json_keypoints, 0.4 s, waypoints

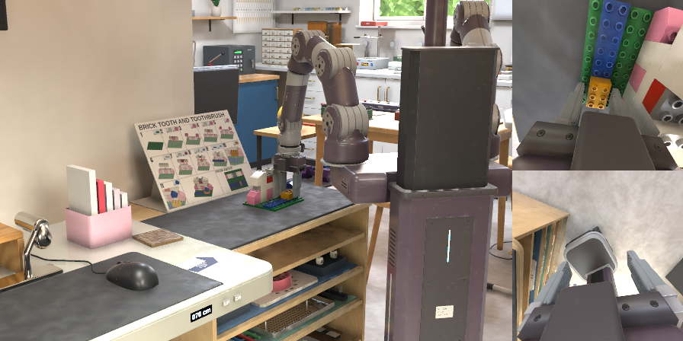R 313 -233 856, -1 0 -100, -33 -95 0, 94. L 387 270 761, 0 0 -100, 73 68 0, 43. Base. Camera -1666 717 1319, 96 -16 -23, -16 -99 0
{"right": {"points": [313.5, -232.5, 976.1, 331.4, -178.6, 856.0, 294.3, -286.4, 856.2]}, "left": {"points": [386.4, 269.9, 880.5, 409.9, 291.5, 760.6, 363.3, 248.4, 760.5]}, "base": [0.0, 0.0, 0.000]}

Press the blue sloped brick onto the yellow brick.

{"right": {"points": [313.4, -232.5, 976.0, 331.3, -178.6, 855.9, 294.1, -286.4, 856.1]}, "left": {"points": [400.7, 266.8, 969.6, 426.4, 286.1, 849.7, 375.7, 248.0, 849.5]}}
